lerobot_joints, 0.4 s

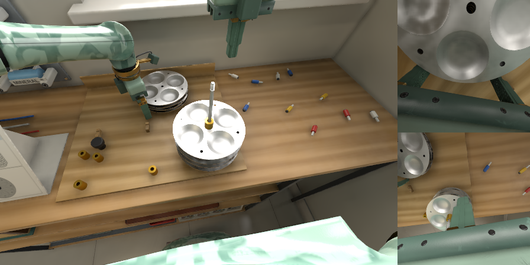R joints 123 32 -91 93 -114 123 16, 515 -145 236, -1 0 -100, 8 -100 0, 0. L joints 111 18 -116 74 129 -83 6, 593 116 27, 0 0 -100, -94 -35 0, 108. Torso joints 238. Base. Camera 179 -12 439, 54 -9 -84, -17 -99 0
{"right_j1.pos": 122.6, "right_j2.pos": 32.1, "right_j3.pos": -91.0, "right_j4.pos": 93.1, "right_j5.pos": -114.3, "right_j6.pos": 122.6, "right_j7.pos": 15.6, "right_grip.pos": 0, "left_j1.pos": 110.5, "left_j2.pos": 17.7, "left_j3.pos": -115.9, "left_j4.pos": 73.6, "left_j5.pos": 128.7, "left_j6.pos": -83.4, "left_j7.pos": 5.9, "left_grip.pos": 98, "t1.pos": 237.9, "forward.pos": 0.0, "left.pos": 0.0, "turn_left.pos": 0.0}

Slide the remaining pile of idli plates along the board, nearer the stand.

{"right_j1.pos": 115.9, "right_j2.pos": 23.6, "right_j3.pos": -91.9, "right_j4.pos": 81.1, "right_j5.pos": -117.5, "right_j6.pos": 116.8, "right_j7.pos": 21.3, "right_grip.pos": 0, "left_j1.pos": 113.0, "left_j2.pos": 18.1, "left_j3.pos": -115.3, "left_j4.pos": 75.5, "left_j5.pos": 130.2, "left_j6.pos": -85.1, "left_j7.pos": 5.6, "left_grip.pos": 98, "t1.pos": 237.8, "forward.pos": 0.0, "left.pos": 0.0, "turn_left.pos": 0.0}
